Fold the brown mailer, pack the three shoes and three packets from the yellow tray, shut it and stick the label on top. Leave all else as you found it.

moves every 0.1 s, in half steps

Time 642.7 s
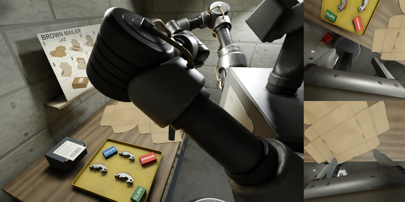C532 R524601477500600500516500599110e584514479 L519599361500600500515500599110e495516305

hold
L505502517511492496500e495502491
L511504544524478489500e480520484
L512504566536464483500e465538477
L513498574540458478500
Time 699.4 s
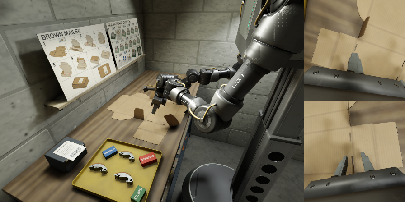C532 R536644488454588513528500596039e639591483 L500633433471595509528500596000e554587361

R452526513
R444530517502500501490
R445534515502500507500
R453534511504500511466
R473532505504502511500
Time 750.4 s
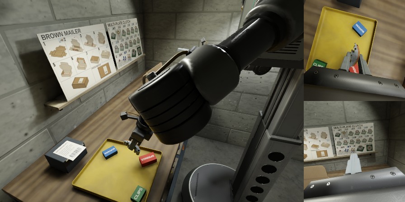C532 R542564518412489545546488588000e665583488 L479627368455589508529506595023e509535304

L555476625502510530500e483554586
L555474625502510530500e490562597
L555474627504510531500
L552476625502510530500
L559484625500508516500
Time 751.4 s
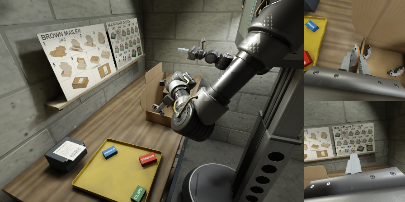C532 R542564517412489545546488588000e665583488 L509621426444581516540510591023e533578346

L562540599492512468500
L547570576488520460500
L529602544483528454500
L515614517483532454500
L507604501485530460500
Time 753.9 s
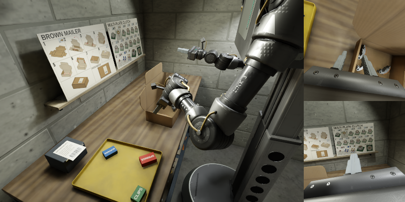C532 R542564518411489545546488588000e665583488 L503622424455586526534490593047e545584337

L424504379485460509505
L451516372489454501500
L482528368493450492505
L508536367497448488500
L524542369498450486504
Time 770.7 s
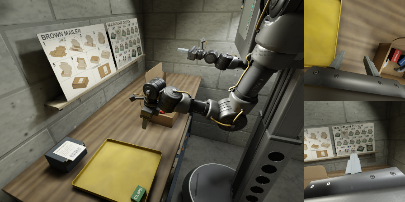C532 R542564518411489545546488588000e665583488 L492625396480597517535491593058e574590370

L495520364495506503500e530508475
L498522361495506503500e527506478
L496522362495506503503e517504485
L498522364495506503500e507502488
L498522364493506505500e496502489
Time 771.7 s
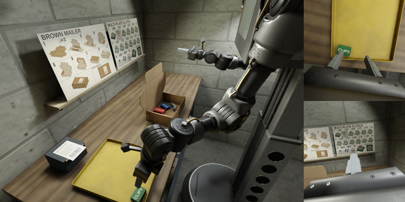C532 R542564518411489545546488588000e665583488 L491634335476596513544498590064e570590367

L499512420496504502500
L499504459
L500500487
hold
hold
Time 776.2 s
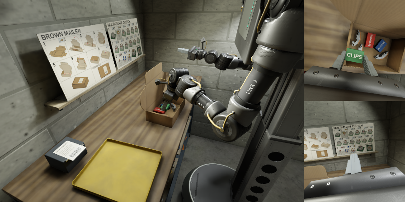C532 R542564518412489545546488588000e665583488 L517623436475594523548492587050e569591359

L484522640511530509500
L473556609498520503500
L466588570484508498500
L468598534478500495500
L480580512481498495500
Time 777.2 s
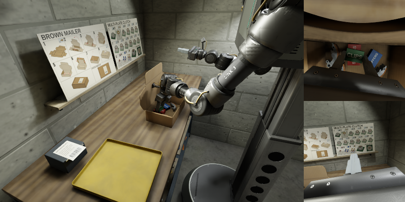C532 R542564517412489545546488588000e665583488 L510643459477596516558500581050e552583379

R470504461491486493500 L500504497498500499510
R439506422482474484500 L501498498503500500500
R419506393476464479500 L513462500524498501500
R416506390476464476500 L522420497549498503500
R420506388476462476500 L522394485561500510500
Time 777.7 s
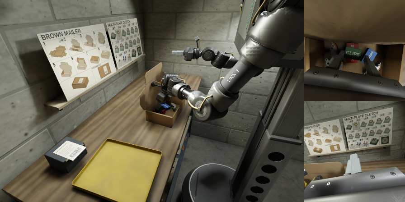C532 R529566501404505528527496596000e655587489 L512636459477593529558489581060e558587372

R425504388476462476500 L510396467558502517500e574536406
R426504391475462477500 L485410442541508529500
R422508393475462477500 L462422419527512539500
R422514395476464476500 L444434403518516548497
R432524406479466475500 L442440396516516551500
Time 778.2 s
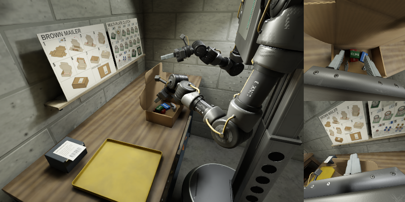C532 R511567475403525495498513599000e629588502 L508615444460571559568480571058e566591346

R455536437485478483500 L442440393515516552500
R478546473 L445438395515516552500
R496536492 L454446410514514547500
R500514500500498500500 L461456426512510537500
L475474455507506523500
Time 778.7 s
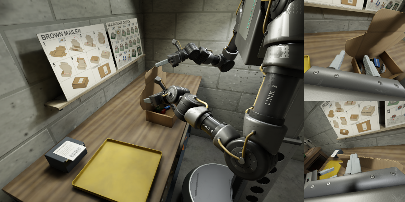C532 R505574467406531484490520598000e620585510 L496602422446545571580501561057e565586317

hold
hold
R502500501
hold
hold
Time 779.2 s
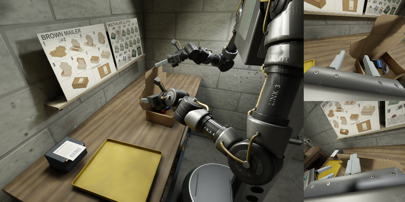C532 R504574467406531484490520597000e620585510 L494601420444542572580504560057e565585314

hold
R498500499 L500502497
hold
hold
hold
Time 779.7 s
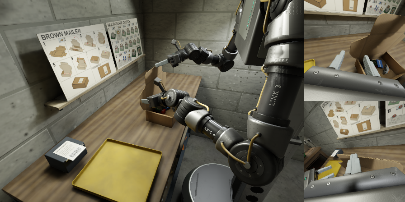C532 R504574467406531484490520597000e620585510 L494601419444542572580504560057e566584314

R500508500
R501516498
R511518496
R523514490
R534514483
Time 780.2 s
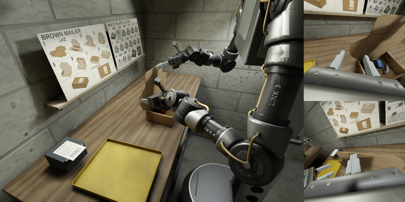C532 R506577466406531484490520597000e623586508 L494601419444542572580504560057e566584314

R540520481
R540526481502500504500
R535532484504498511500
R531536486506498515500
R527540488508498519500
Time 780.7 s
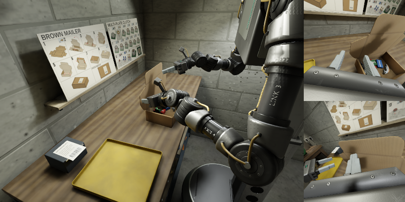C532 R515584462405527484488517598000e636588501 L494601419444542572580504560057e566584314

R522546492510498523500
R517552495511496524500e538494494
R510556500511498524500e523494500
R502558504510498523500e510498497
R487550510510498523500
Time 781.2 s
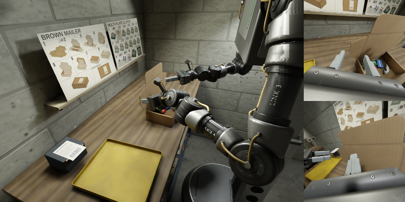C532 R518596461402510483484506598000e644587499 L494601419444542572580504560057e566584314

R473538515510498520500
R462526519506500515500
R457522519
R460516519
R468514515
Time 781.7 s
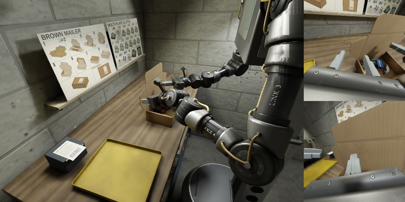C532 R510603465401500483483500599000e636589498 L494601419444542572580504560057e566584314

R483508509
hold
hold
hold
R547492512503504487500
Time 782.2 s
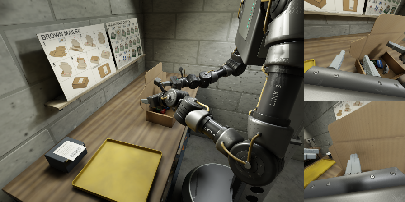C532 R508604466401500483483500599000e634589498 L494601419444542572580504560057e566584314

R589486529506508477521
R605486564506510469500
R584490597506510469540
R562496622506510469500
R548500630505510471540e538432607
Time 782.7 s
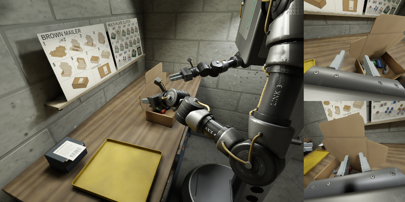C532 R528601486404525491491498600036e653580512 L495601419444542572580504560057e566584314

R542500622505510474527e527426605
R538498607506508477500e521428593
R527496569502506484500 L501498498
R512498530
hold
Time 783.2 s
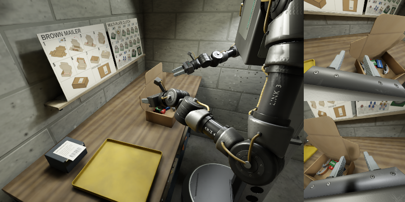C532 R535601504408538496495497600056e657567530 L494601419444542572580504560057e565584314

R498500499
hold
hold
hold
R502502501
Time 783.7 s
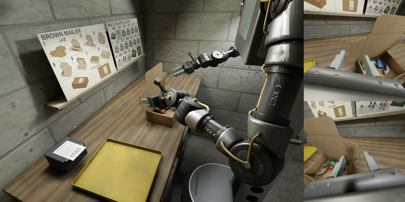C532 R534601504408538497495497600056e657567530 L494601419444542572580504560057e565584314

hold
hold
hold
R489456479496504502484
R476412456488508506468
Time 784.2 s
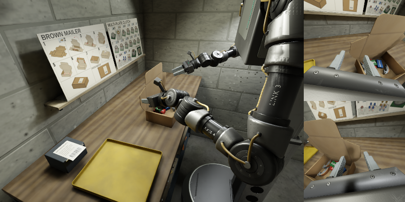C532 R533597502407538497497499600052e657567530 L494601419444542572580504560057e565584314

R467382438484510508500
R464382436484510508465
R458390434484508508500
R446402432482506506491
R422432431483496505500
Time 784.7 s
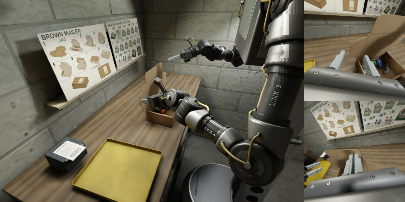C532 R523571486405532499503513599004e644579518 L494601419444542572580504560057e565584314

R399462428489488501495
R385490430492482501500
R390504433493482499500
R419524451494486498500
R452540467496490499500
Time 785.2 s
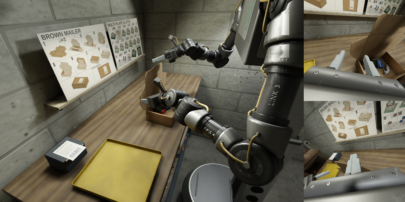C532 R499571471406531486492519598000e614581517 L494601419444542572580503560057e566584314

R483536486
hold
R502504501
hold
hold
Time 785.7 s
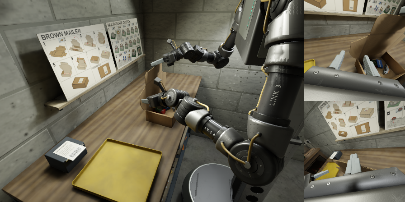C532 R498574470406531484490520597000e613582516 L494601419444542572580504560057e565584314

R500510500
R504516498
R519516492
R535512484
R551518477
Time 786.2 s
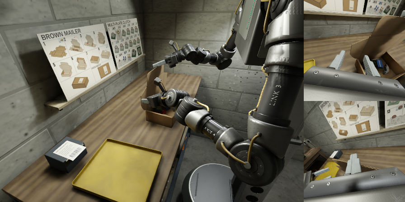C532 R502576468406530484490520597000e617583514 L494601419444542572580504560057e565584314

R558526472e561518471
R557538473502498501500e568518465
R551550477503498505500e575514463
R545562482507498511500
R537564486509498517500
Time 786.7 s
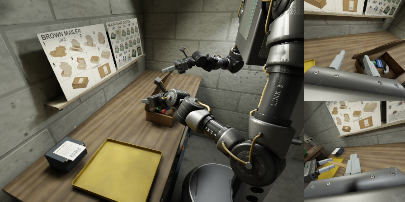C532 R515582462404525483487517598000e633587506 L495601419444542572580504560057e566584314

R527562491511498521500
R515570497511496521500
R505568504511496524500
R498566506511498524500
R488562509511498521500
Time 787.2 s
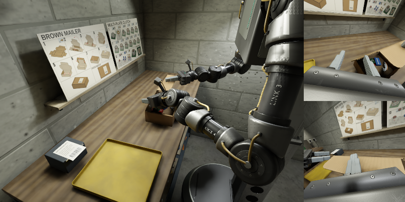C532 R519596462401506484484505599000e643587501 L495601419444542572580504560057e565584314

R472552513511498519500
R455542518
R448532520505498504500
R454524520
R464518517501498498500
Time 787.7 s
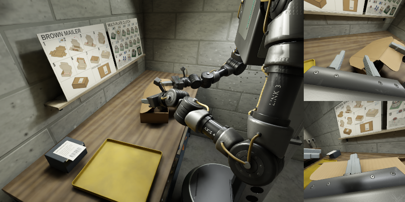C532 R510603466401499483483500599000e636588501 L494601419444542572580504560057e566584314

R480510510
hold
hold
R543494513503504487500
R586488530504508475521
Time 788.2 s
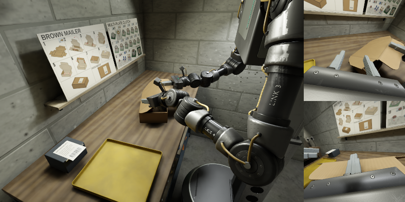C532 R512603468401505484484500599000e636588502 L494601419444542572580503560057e566584314

R602488565506510469500
R584490597506510469540e573448585
R562496622505510471500e549436602
R549500628505510471538
R540500623505510474500
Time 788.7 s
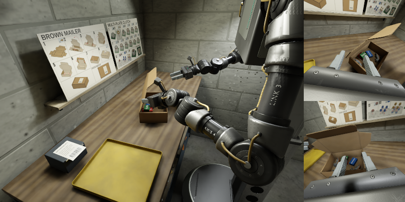C532 R529602489404527492491498600046e653575521 L494601419444542572580504560057e565584314

R540498608506508477500
R527496569502506484500
R512498530
hold
hold
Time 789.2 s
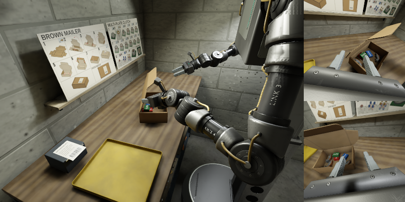C532 R535601504408538497495497600055e656565533 L494601419444542572580504560057e565584314

hold
hold
R463538489500502487491 L507504488495494503500
R426576477498504473482 L513506474491488508500
R398600468497506462500 L517510465487484510500
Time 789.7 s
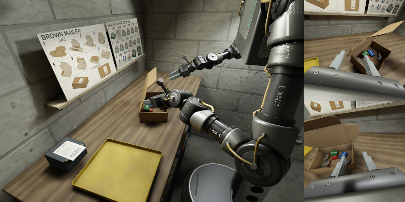C532 R526610501412548498497498600043e649570530 L496602416440543568577508563057e569585314

R400602469497508462486 L513510464487486510500
R410606475498506463500 L509506476491490508500
R424608481498502468500
R443594488498500473500
R458570492499500482471
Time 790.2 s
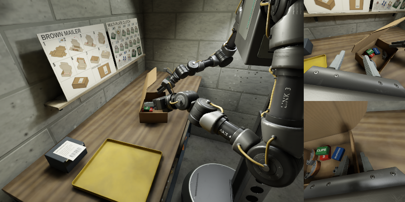C532 R508633496426568500500500600036e621580520 L497603412434543562573515567057e578587315

R478540495500500490500
R492514497501500496500
hold
hold
R503502500498500499497
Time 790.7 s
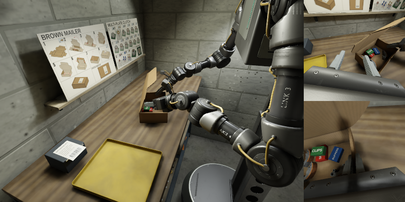C532 R504637496429571500500500600009e616581517 L497603412434543562573515567057e578587315

hold
hold
R512502494501502498500
R526502490501508498500
R543502481500514500500
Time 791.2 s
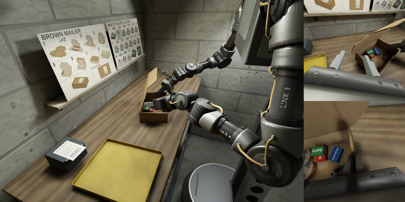C532 R507637495429571503504500600009e618582517 L497603412434543562573515567057e578587315

R554502474500520500500e543512481
R563502468500524500500
R567502464498526499500
R568502462498526499500
R567502461498524499500
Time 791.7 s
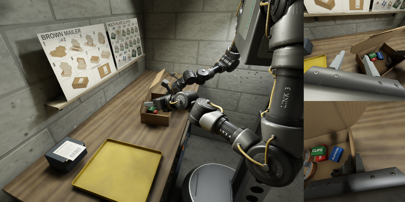C532 R521637488431571517524500597009e628586509 L497603412434543562573515567057e578587315

R559502467498522499500
R548502474498518499500
R532502482498512499500
R520502488
R511502493498502499500
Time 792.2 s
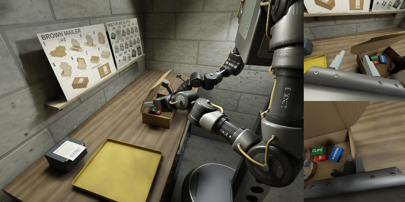C532 R529637483434571525535500594009e632589500 L497603412434543562573515567057e578587315

R505502497498500499521
R504502498
hold
hold
R504492501502500501508
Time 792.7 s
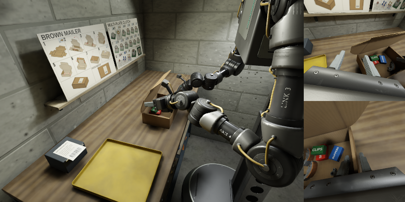C532 R530638483434571524535500594036e632589499 L497603412434543562573515567057e578587315

R520460500504500508500
R533422500506498515507
R528400517511484521500e541478555
R510398536514468524506 L503500500
R488402557519454528500
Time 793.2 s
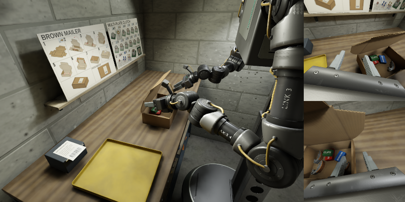C532 R534619487422559520522497597051e639585508 L498603412434543562573515567057e578587315

R478408564519446528505
R476418563519446525500
R482430552517454521500
R491454531510470513500 L500500497
hold
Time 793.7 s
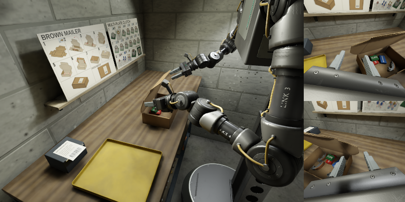C532 R530603499410544497490485598056e641562541 L497603413434543562573515567057e578587315

hold
hold
R499500502
R487506500 L490506510
R464516497 L475518526
R442528493 L461528540
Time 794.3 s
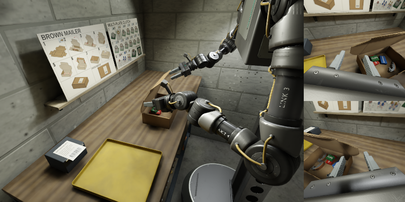C532 R528604498410544497489485598056e639562541 L496604414434543562573515567057e577587317

R431532494 L454532545498498499500
R440526489501498498500 L465526544
R465514480e464518484 L489514537
R491504475502500501500e483514486 L509504525
R510502477500500503500e500512487 L521502512502500501500
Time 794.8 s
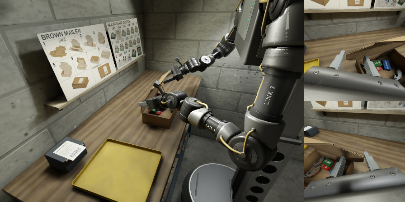C532 R516609495410544496488485598056e629568537 L490609424434544561572515568057e573590328

R516504482499500504494 L524504501503502502493
R522508482 L528508497503502502500
R527510478499498504483 L532510498505502504482
R532512469498496506500 L544512502505504504500
R530510455497494508483 L553510516506506505482
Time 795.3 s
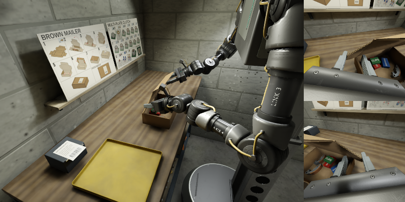C532 R522611492409541497490484598041e634570534 L496611422432541561571516568041e580590326

R525510459497496508500 L546510519506504505500
R514508466494514511487 L534508519510488503487
R504506470484542513500 L522504520520458500500
R499504472479564514485 L518502522525436497485
R500502477477570513500 L516502518525430494500
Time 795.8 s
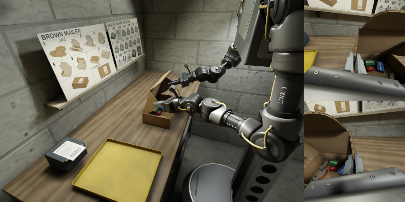C532 R525613485407533513512493599004e639583514 L503613426420533550555508583003e598592341

R501500483485556509500 L513502513518446496500
R500500487491530505500 L507502508510470497500
R504504495498510503500 L504506501503490502500
R511514496501500506500e508498503 L509514495502498507500
R518522494503500510500e510498500 L516524492503500510500
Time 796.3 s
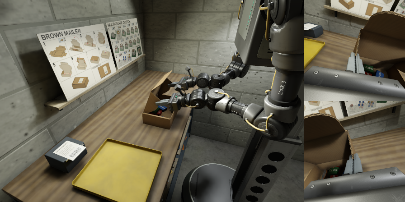C532 R525614482411529534536500593002e638590493 L505614428410528532533499594002e608590357

R521530493503500510500 L519530492504500508500
R519534492502500507500 L518534494502500507500
R518536494502500507500 L515536494502498507500
R515538494501500506500 L514538496502498504500
R512540494501500506500 L511538496500500503500
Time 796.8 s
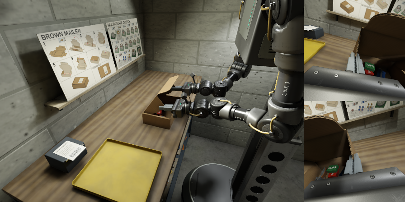C532 R530619481408517535535501593002e640590491 L509619426407517533533499594002e609590354

R508534496500500503500 L508534496499500502500
R504522498
hold
hold
hold
R499500502500500500500
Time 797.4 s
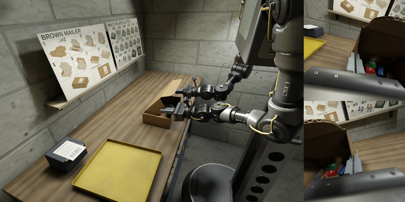C532 R531623480407514535536500593002e641590489 L511623425407515534534499594002e609590354

hold
hold
hold
R497500500499500502518
hold
